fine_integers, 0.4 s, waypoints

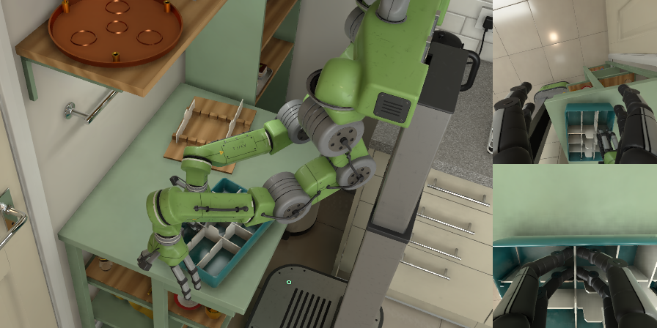R 408 167 810, 0 0 -100, -21 -98 0, 4, tips 18 -10 145, 18 10 146, -18 10 146, -18 -10 146. L 346 463 972, 0 -1 -100, 97 -26 0, 126, tips 18 74 147, 18 -74 147, -18 -74 147, -18 74 147. Base. Camera -60 1252 2269, 21 -67 -71, -93 -37 8
40806,16721,80991,-31202,3250,46,378,1841,-976,14517,1842,1002,14557,-1842,991,14580,-1842,-980,14567,34604,46291,97159,24895,19072,-45,12610,1842,7401,14657,1842,-7407,14654,-1842,-7407,14654,-1842,7408,14653,0,0,0

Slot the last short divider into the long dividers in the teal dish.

41515,15088,85261,-31185,3936,68,787,1841,-1182,14616,1842,1211,14657,-1842,1191,14680,-1842,-1180,14666,34577,46261,97187,24899,19077,-32,12610,1842,7401,14657,1842,-7408,14653,-1842,-7408,14654,-1842,7408,14653,4,-2,0
